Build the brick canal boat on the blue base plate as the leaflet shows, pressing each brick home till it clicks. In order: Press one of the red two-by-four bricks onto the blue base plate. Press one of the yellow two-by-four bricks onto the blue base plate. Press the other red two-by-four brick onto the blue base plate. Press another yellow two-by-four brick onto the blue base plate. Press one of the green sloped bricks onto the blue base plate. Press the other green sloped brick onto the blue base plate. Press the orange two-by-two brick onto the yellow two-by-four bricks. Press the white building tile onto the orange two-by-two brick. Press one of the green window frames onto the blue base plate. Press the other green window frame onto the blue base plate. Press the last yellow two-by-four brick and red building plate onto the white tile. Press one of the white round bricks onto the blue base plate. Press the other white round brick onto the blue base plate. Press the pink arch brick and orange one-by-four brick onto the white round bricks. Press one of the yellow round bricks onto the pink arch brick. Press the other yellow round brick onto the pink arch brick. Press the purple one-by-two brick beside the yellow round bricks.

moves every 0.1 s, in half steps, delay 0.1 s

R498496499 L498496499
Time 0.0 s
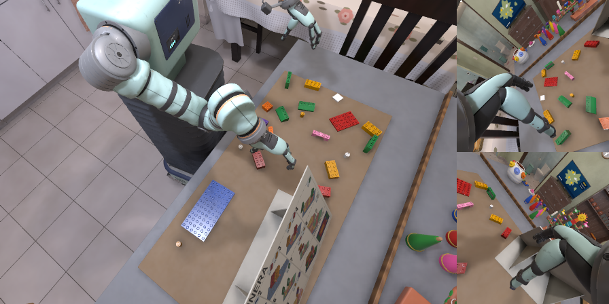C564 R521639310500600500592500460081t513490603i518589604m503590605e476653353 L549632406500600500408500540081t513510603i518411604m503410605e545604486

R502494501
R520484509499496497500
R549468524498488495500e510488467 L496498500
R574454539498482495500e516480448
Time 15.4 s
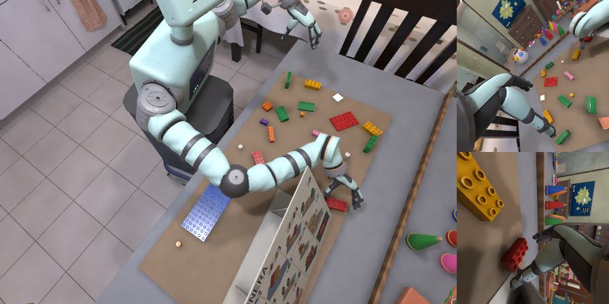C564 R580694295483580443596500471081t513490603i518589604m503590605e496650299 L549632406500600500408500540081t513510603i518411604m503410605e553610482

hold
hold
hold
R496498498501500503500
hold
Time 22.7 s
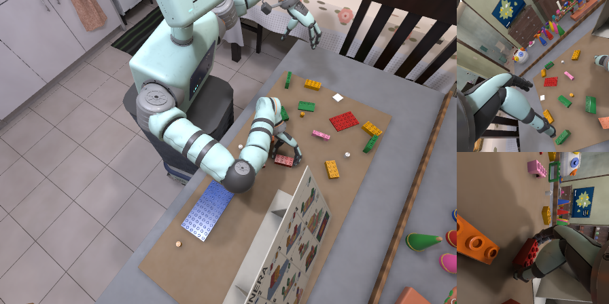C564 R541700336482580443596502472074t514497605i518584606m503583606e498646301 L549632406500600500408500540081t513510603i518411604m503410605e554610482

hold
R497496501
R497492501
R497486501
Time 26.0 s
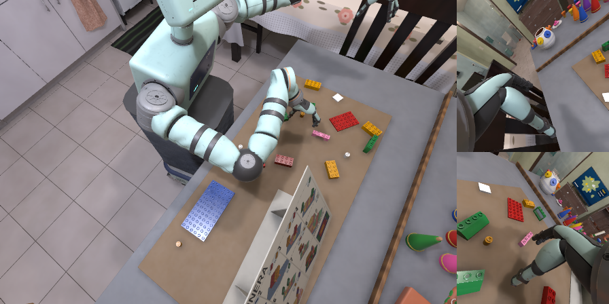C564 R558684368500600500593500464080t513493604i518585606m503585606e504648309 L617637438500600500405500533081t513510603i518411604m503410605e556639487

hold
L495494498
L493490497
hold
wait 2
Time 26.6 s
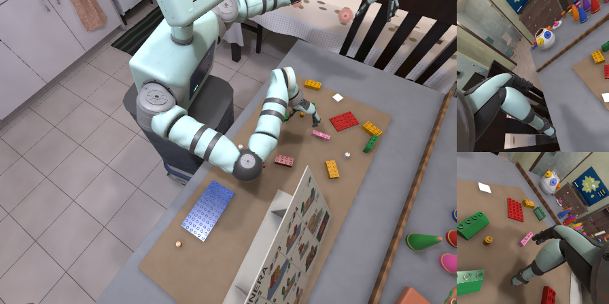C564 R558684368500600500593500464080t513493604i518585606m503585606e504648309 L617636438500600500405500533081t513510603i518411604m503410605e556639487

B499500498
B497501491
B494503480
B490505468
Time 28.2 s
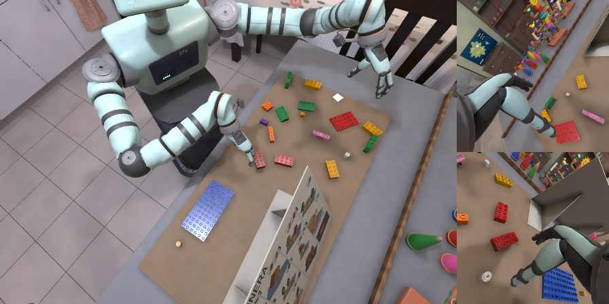C564 R498684334500600500556500417080t513493604i518585606m503585606e417648319 L586636358500600500441500581081t513510603i518411604m503410605e564639431

B484508447
B486507457
B490505468
B493503478
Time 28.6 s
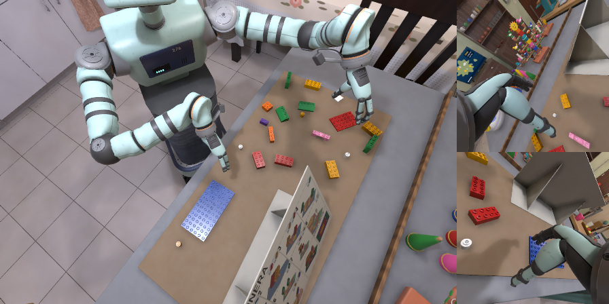C564 R481684332500600500543500410080t513493604i518585606m503585606e400648328 L572636342500600500454500589081t513510603i518411604m503410605e561639419

B497502489
hold
hold
hold
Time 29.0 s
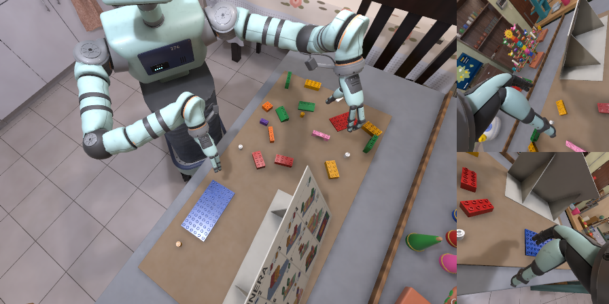C564 R478684331499600500540500408080t513493604i518585606m503585606e398648329 L569636339500600500457500590081t513510603i518411604m503410605e561639417

hold
R519496506500502500500t500499500i500502500m500502500
R547500508500504500500t500497499i500504499m500504500
R571506512500508500500t500497499
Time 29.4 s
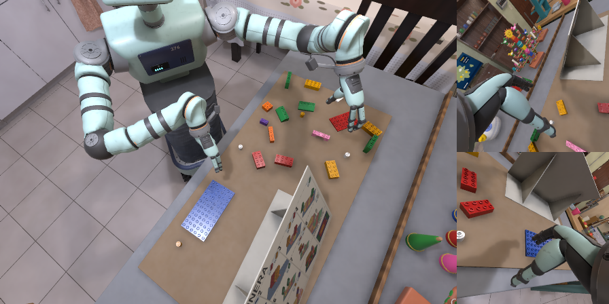C564 R481684332499600500539501408081t513492604i518586605m503586606e403648331 L569636339500600500457500590081t513510603i518411604m503410605e561639417

R588510513498510499500
R595510513499510497500
R594508515499510497500
R594506515499510497500
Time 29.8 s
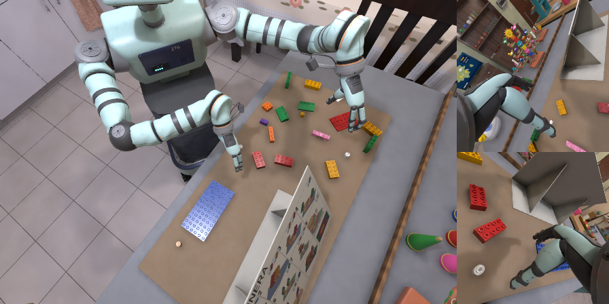C564 R501687334499600501532501405081t513490603i518589604m503589606e423648340 L569636339500600500457500590081t513510603i518411604m503410605e561638417

R588506513499510497500
R560518509499508497500
R528528506e530504531
R507518503e512500512
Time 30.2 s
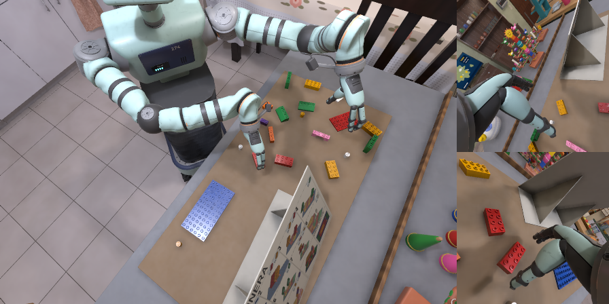C564 R517691336499600501526501403081t513490603i518589604m503589606e436647351 L569636339500600500457500590081t513510603i518411604m503410605e561638417

hold
hold
hold
hold
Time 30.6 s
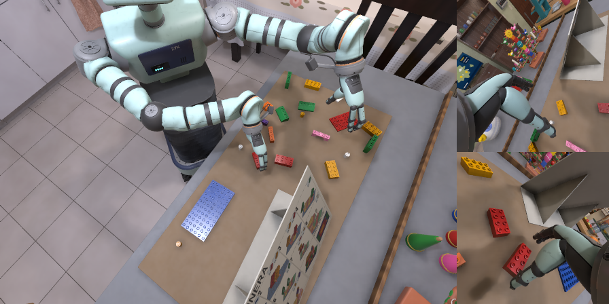C564 R518693336500600500526500403081t513490603i518589604m503589606e436647352 L569636339500600500457500590081t513510603i518411604m503410605e561638417

hold
R496498500
R494496499
hold
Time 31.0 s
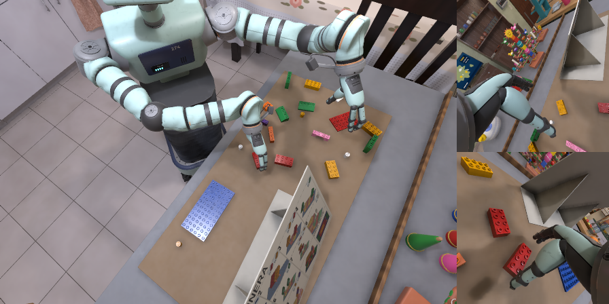C564 R518693336500600500526500403081t513490603i518589604m503589606e436647351 L569636339500600500457500590081t513510603i518411604m503410605e561638417

hold
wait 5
R500508504498502499500t500507501i500495501m500498499
R502520505498504499500t500509501i500492501m500495499e511502514
R500524504t500508501i500493501e510496511
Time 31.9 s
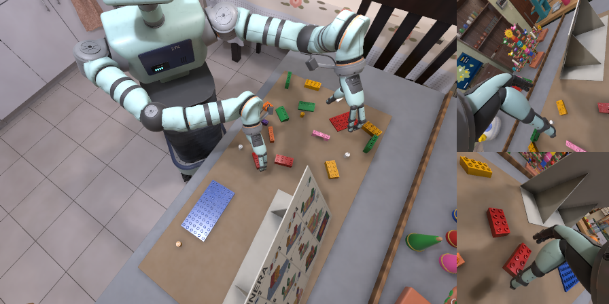C564 R518695336500600500525500403081t513493604i518586605m503588605e437647352 L569636339500600500457500590081t513510603i518411604m503410605e561638417

R498522504t500506500i500495500m500494500e507494505
R496512500t500506500i500495500m500494501e505496502
R496502500t500505500m500494501
Rt500506500i500495500m500495500
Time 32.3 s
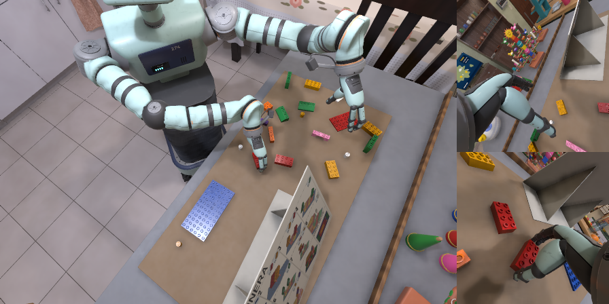C564 R518699336500600499524500403065t513502604i518578605m503581605e437646353 L569636339500600500457500590081t513510603i518411604m503410605e561638417

Rt500506500i500495500m500495500e505492502
Rt500501500i500501500m500495500
R497494501t500508500i500495500m500498500e505490504
R497492501t501527497i500483499m500493499e505486504
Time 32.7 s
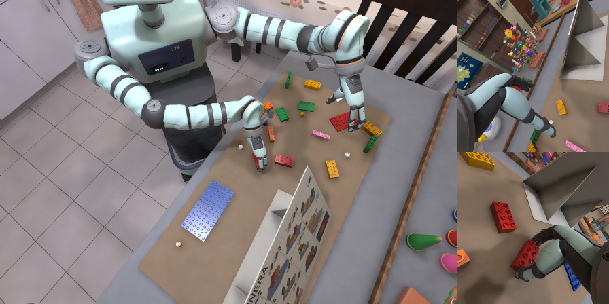C564 R518699337500600500524500403061t513503604i518577605m503577605e438644353 L569636339500600500457500590081t513510603i518411604m503410605e561638417

R497488501t503543490i499472497m500487498e505486502
R495480502t504547486i499469495m500484498
R496470500t504547485i499467494m501482497
R497462501m501482497
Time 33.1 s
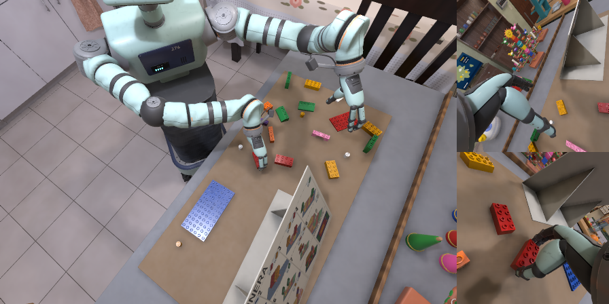C564 R518696337500600500524500403057t513506605i517576605m503576605e438641352 L569636339500600500457500590081t513510603i518411604m503410605e561638417

R497460503
R497474503
R497490501
hold
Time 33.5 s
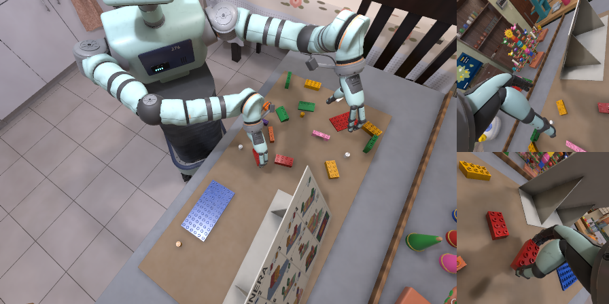C564 R518690337500600500524500403057t513506605i517576605m503576605e438638351 L569636339500600500457500590081t513510603i518411604m503410605e561638417

hold
Rt505546484
hold
Rt504546484
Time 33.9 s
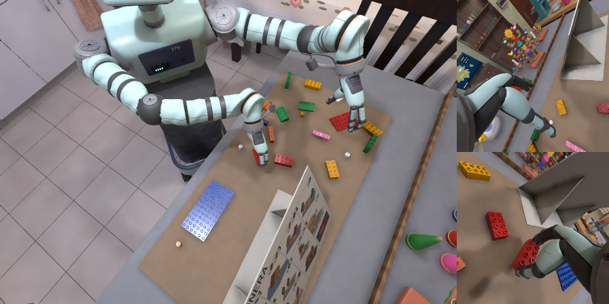C564 R518690336500600500524500403057t513506605i517576605m503576605e438638351 L569636339500600500457500590081t513510603i518411604m503410605e561638417

Rt502547484
Rt501547484
Rt501547484
hold
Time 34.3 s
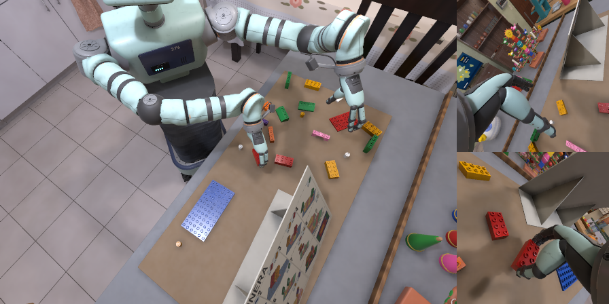C564 R518690336500600500524500403057t510507604i517575605m503577605e438638351 L569636339500600500457500590081t513510603i518411604m503410605e561638417

hold
hold
R480490487500494500500
R461486470500484500500
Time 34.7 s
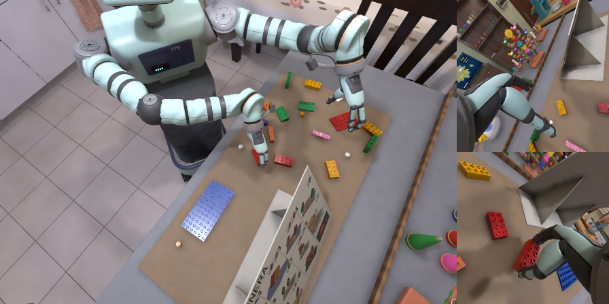C564 R517690335500600499526500403057t508507604i517575605m504577605e436638349 L569636339500600500457500590081t513510603i518411604m503410605e561638417

R445488452501476498500
R433492440503472499500
R426494435502470501500
R426496435500468500500e406506450
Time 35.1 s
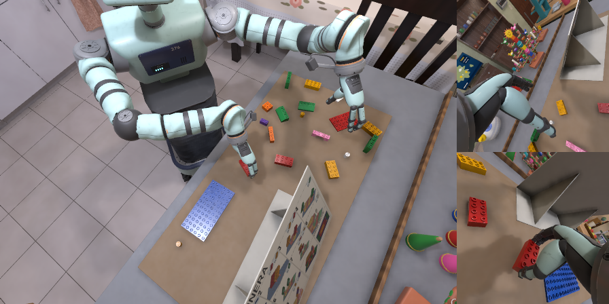C564 R504689323500600500545500411057t508507604i517575605m504577605e418638336 L569636339500600500457500590081t513510603i518411604m503410605e561639417

R426496435501468498500
R426496435503468499500
R426496435502468501500
R426496435500468500500
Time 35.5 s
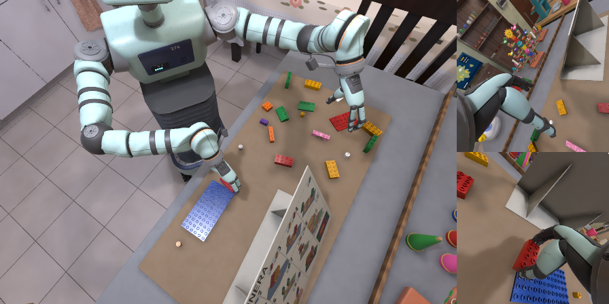C564 R488688308501600501566500425057t508507604i517575605m504577605e397640328 L569636339500600500457500590081t513510603i518411604m503410605e561638417

R428496436500468500500
R435500439502470501500
R456518461502480501500
R479532484500490500500
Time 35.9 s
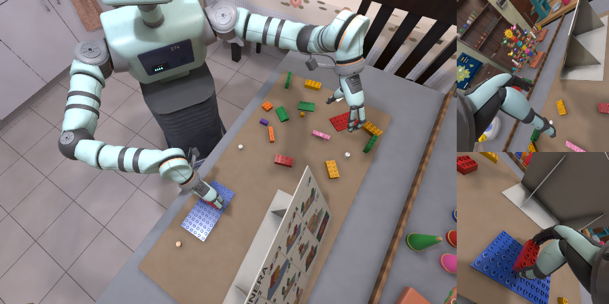C564 R475690296501600502580501440057t508507604i517575605m504577605e383643327 L569636339500600500457500590081t513510603i518411604m503410605e561638417

R495520498
R499504502
hold
hold
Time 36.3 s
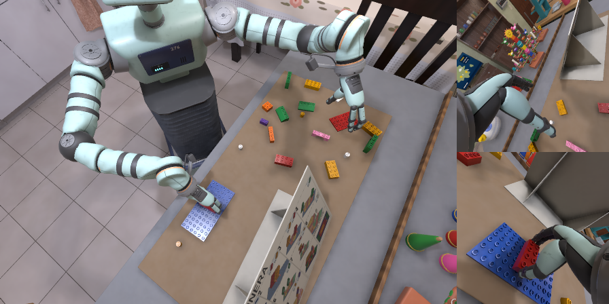C564 R474693295501600502581501441057t508507604i517575605m504577605e383645327 L569636339500600500457500590081t513510603i518411604m503410605e561638417

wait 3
R499496502
hold
hold
R499502506501502498500
R500506509500506496500
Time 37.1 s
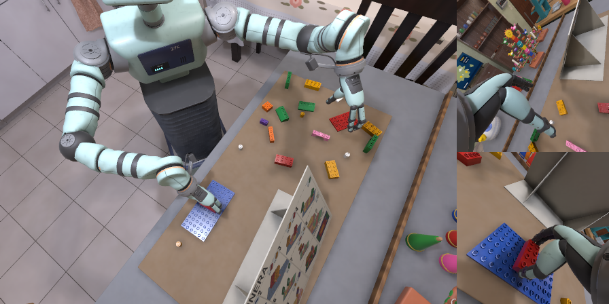C564 R475694296501600502580501441057t508507604i517575605m504577605e383645327 L569636339500600500457500590081t513510603i518411604m503410605e561638417

R499508506
R498508504
R499508502
R497506501
